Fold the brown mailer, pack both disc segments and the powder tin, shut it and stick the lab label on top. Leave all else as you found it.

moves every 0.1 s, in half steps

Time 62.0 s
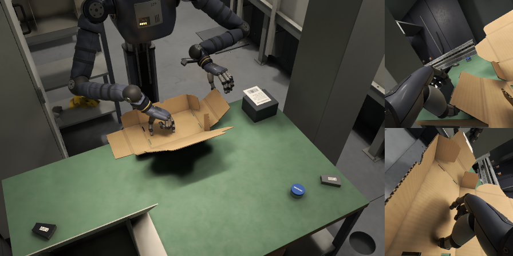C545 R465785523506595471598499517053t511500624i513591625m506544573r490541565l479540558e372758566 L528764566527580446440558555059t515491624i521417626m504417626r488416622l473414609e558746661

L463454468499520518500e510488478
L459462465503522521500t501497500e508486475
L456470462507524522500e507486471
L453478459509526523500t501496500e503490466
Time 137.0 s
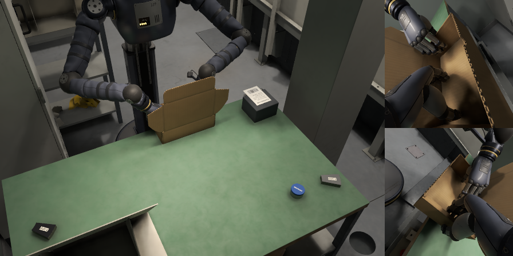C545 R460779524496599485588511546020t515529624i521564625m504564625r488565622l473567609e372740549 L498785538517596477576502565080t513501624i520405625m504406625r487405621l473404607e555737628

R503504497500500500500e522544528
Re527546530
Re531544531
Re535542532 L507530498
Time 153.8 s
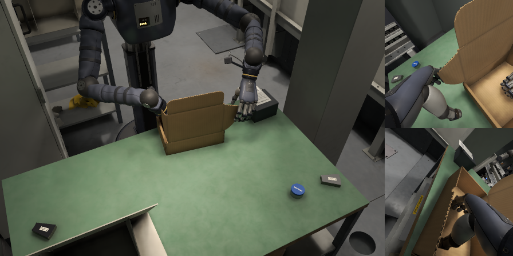C545 R482785525504599489597498524083t513497624i520594625m504596625r488596621l473594607e387750554 L540752520469595503490494599079t515500624i521406625m504407625r487406621l472405607e562715621

R498526500t501501501 L493510535493502502500
Rt502501501 L489512543491504504500e527510556
Ri501504500 L485512544489504503500
R498528500t502502500i501505499 L476512537486506505500i500503501
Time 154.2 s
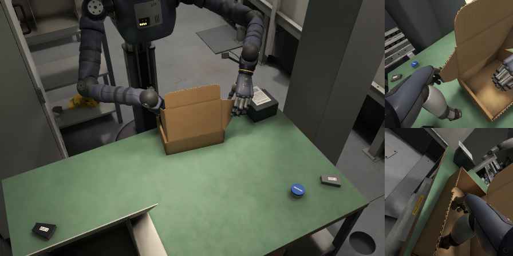C545 R482785525505599490597498525083t514497624i521593626m504596625r488596621l473595607e387750554 L537754530467594496492502600081t515500624i520402624m504407625r487406621l472405607e567717632

L466510528486508505500
Rt501508501i500501500m500498500 L457508516484508504500i501506501
Rt501515502i500496500m500496500 L451506504483508504500i501507501
Rt501512502i500497500m500497500 L453506492480504499500i502506501
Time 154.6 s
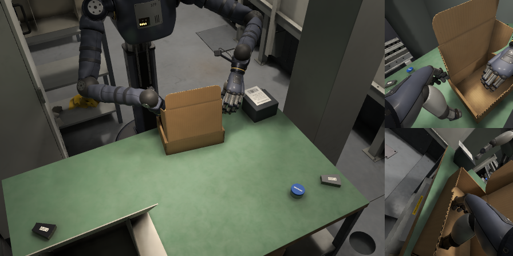C545 R482785525505599490597498524081t514497624i521593626m504593625r488596621l473595607e387750554 L527756533465593485497514599079t515500624i519406625m504407625r487406621l472405607e569721640

Rt501509501i500499500m500499500 L453506482475498492500i502505501
Rt501507501m500501500 L454508472472496487500i503503501
R496528499t501506501i501500500m500502500 L460510463472494487500
Rt502505501i501501500 L467510459472490487500i502499500
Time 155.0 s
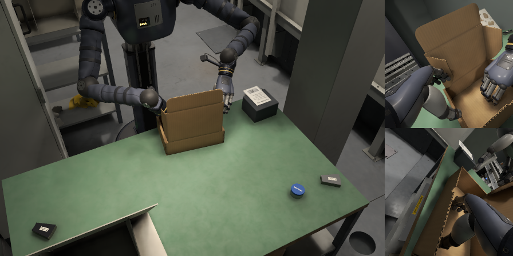C545 R482785525504599489597498524082t513497624i520593625m504594625r488596621l473595607e387750554 L519757527475590465494535594076t515500624i521412626m504407625r487406621l472405607e565728639

Rt502504501 L470510455474488487500i501497500
Rt502503500 L475512452476482490500i501496499
Ri501502500 L481514452479474493500i501495499
L488516451481468495500i500495499m500499500
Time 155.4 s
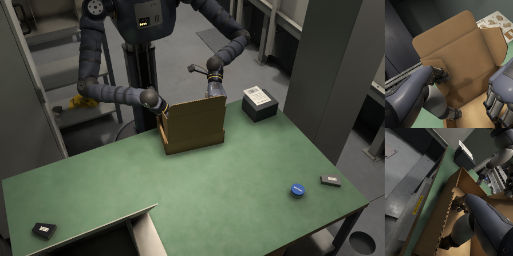C545 R482785525504599489597498524082t513497624i520593625m504595625r488596621l473595607e387750554 L514759518488584447483551585077t515500624i522409626m504407625r487406621l472405607e555742635

Rt502502501m500501500 L492514459483470496500
L500504500496492499500
L510494542510516501500i500496499e552460532
L528484561518524501500i500497500
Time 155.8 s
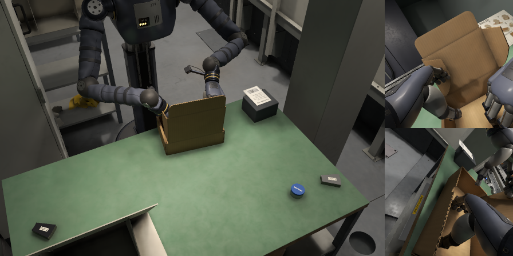C545 R482785525504599489597499524082t514497625i521594625m504595625r488596621l473595607e387750553 L514758522489584447483551584079t515500624i522406625m504406625r487406621l472405607e553746636

L542478560524524502500
L554474553527524501500i499499500
L564472549530524497500
L571472547530522497500i500501500
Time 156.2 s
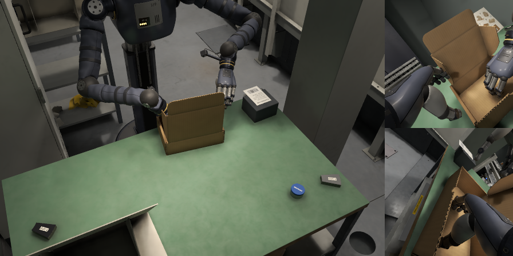C545 R482785525504599489597499524082t514497624i521593625m504595625r488596621l473595607e387750554 L525752536482593467500534594080t515500624i521405625m504406625r487406621l472405607e568726645

R498528500 L569474545526518496500i500502500
L543484525517512498500
L515494504
hold
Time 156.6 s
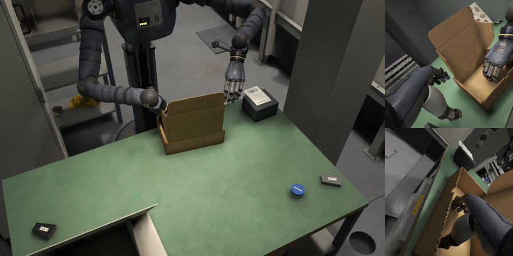C545 R482785525504599489597498524083t514497624i521593625m504596625r488596621l473595607e387750554 L532749541481596477507524597079t515500624i521407625m504406625r487406621l472405607e572716650

L503502495
hold
R496516499 L505492505502498499500
R496490501499500504500 L510470527507494498500
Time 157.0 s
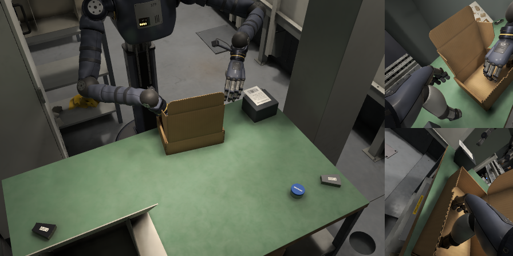C545 R482785525504599489597499524082t514498625i521594625m504596625r488596621l473595607e387750553 L533748542482596478506523597079t515500624i521407625m504406625r487406621l472405607e573716650

R495456505493502502500 L509452544509492496500
R495418513486502498500t500499500i500501500 L507446553510490494500
R495404521483502496500t499500500i500499500 L506444557510490492500
R494410523483506494500t500505501i500496501m500498500 L507444553510490494500
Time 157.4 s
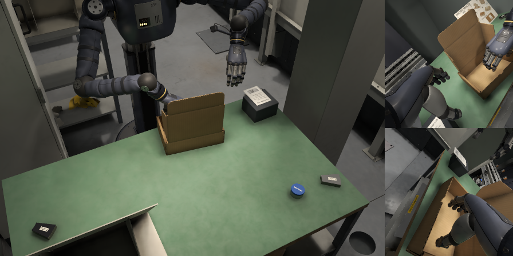C545 R481768528505598479597500523082t515498625i521595625m504596625r488596621l473595607e384746551 L535735555488598484499516599079t515500624i521407625m504406625r487406621l472405607e575709657

R497432518487514495500t500501500i500499500m500500499r500497500l500499500 L507448551510490494500
R501464511497526497500t501513501i500493501m500496500 L510450550510490494500
R502486509503532497500t500498499i500500499m500498500r500497500l500497501 L510448550510490494500
R502496507505534495500t500505499i500492500m500489501r500490500l499492501 L507446551510492494500
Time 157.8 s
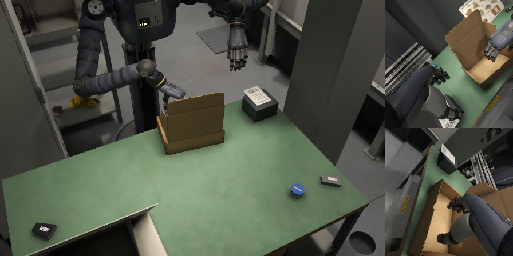C545 R481760530504597476600497506070t515506626i521590626m504593625r488593621l473591609e384746551 L537726565493599489492510599079t515500624i521407625m504406625r487406621l472405607e576703662

R502498507505534495500t500505499i500491499m500488500r500487500l499488501 L507446553512490495500
R503500505505534495500t500509499i500489500m500488500r500488500 L509448554512490495500
R505502505507534496500t500510500i500489500m500488500r500488500l500490499 L509448552510490494500
R505502505507534498500t500510500i500488500m500488500r500488500l500490500 L510446550510490494500
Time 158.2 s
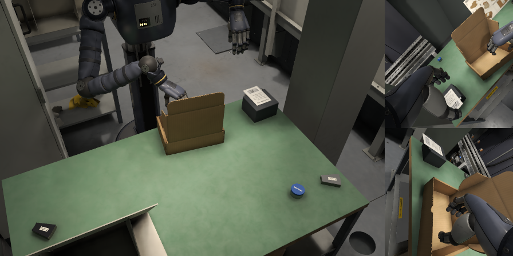C545 R481760532501598481597494476048t515514624i521577626m504576626r488577621l473576609e386750554 L540712578498600497484503599079t515500624i521407625m504406625r487406621l472405607e577697667

R503500505505534497500t500510500i500489500m500489500r500489500l500496500e511510507 L508458541510492494500e500474508
R503500505505534495500t500510500i500494500m500494500r500495500l500496500e521518516 L503478521
R503500505505532495500t500505499i500497499m500498499r500497500
R505500505507532498500t502522494i499487497m500493498
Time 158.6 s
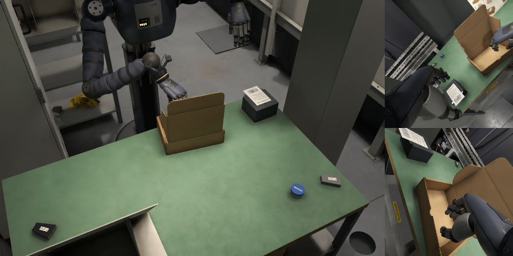C545 R482760533500599485587493452029t515524624i521568625m504568625r488569621l473570609e390753557 L540708583500600500481500598079t515500624i521407625m504406625r487406621l472405607e577693668

R505500505507534498500t500501500i500499500m500499500
R503502505505534497500t501514497i500493499m500496499
R503500505505534497500t499492503i500506502m500503501
R503500505505534495500i500504501
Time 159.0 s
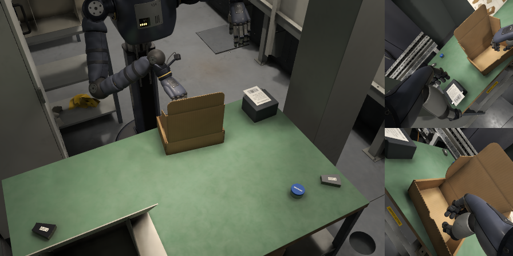C545 R483760534500599490571493430018t516532623i521564625m504566625r488568621l473570609e397756560 L540708583500600500481500598079t515500624i521407625m504406625r487406621l472405607e577693668

R503502505505534495500
R503502505507534498500e526504511
R503504505507534498500t500499500e519496499
R503508505505534497500e513492491
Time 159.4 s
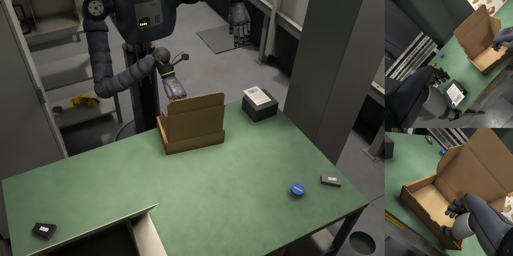C545 R483761535500600495550495414026t515526625i521567626m504567625r488568621l473570609e402757562 L540708583500600500481500598079t515500624i521407625m504406625r487406621l472405607e577693668

R503522505505528497500e505498497
R501538502503516497500e492508508
R500550500
R498554500500502500500
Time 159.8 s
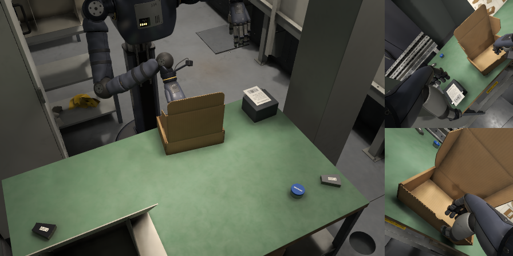C545 R484768536502600497541496409026t515526625i521567626m504567625r488568621l473570609e401758563 L540708583500600500481500598079t515500624i521407625m504406625r487406621l472405607e577693668

R498546500
hold
R500504500
R500500500
Rt500506500i500494500m500495500r500496500l500495500
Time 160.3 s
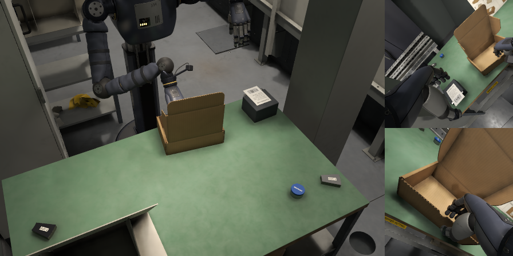C545 R484774536501600496540496408026t515526625i521567626m504567625r488568621l473570609e399760565 L540708583500600500481500598079t515500624i521407625m504406625r487406621l472405607e577693668

hold
Ri500494500m500495500r500496500l500495500
Rt500505500i500494500m500495500r500496500l500495500
Rt500505500i500494500m500495500r500496500l500495500
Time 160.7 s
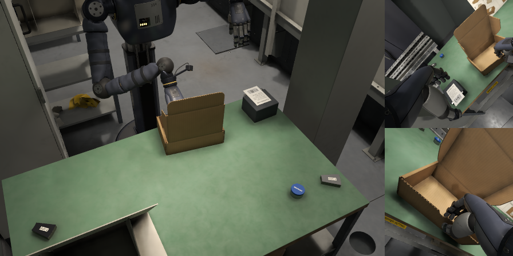C545 R484774536501600496540496408012t515533625i521559626m504561625r488562621l473563609e399760565 L540708583500600500481500598079t515500624i521407625m504406625r487406621l472405607e577693668

Rt500505500i500494500m500495500r500495500l500495500
Rt500500499i500494500m500495500r500495500l500495500
Rt500499500i500494500m500495500r500495500l500495500
R500500500m500495500r500495500l500495500
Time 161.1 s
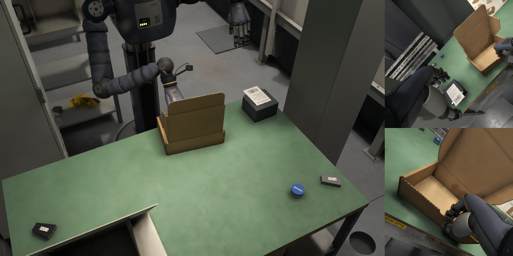C545 R484774536501600496540496408005t515535624i521553626m504555626r488557621l473558609e399760565 L540708583500600500481500598079t515500624i521407625m504406625r487406621l472405607e577693668

Rt500503499i500496498m500499499r500493500l500494500
R491500487500498500500t502518494i499490496m500497498r500492500l500494500
R472500456500496500500t504533484i498483491m500494495
R456500431500496500500t506542474i498476486m501490494r500497500
